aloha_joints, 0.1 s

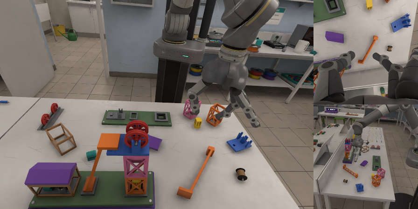R joints -23 33 1 91 -19 66 -88, 597 237 225, -1 0 -100, -7 100 0, 51, tips 0 -44 176, 30 125 157, 0 31 178, -30 125 157. Torso joints 786. Camera 1021 162 521, -79 -19 -59, -29 95 8
[-0.397, 0.582, 0.025, 1.596, -0.327, 1.145, -1.528, 0.34, 0.000, -0.044, 0.176, 0.030, 0.125, 0.157, 0.000, 0.031, 0.178, -0.030, 0.125, 0.157, 0.786]

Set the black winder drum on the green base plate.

[-0.456, 0.687, 0.038, 1.496, -0.331, 1.125, -1.457, 0.25, 0.000, -0.032, 0.176, 0.030, 0.125, 0.157, 0.000, 0.029, 0.178, -0.030, 0.125, 0.157, 0.786]
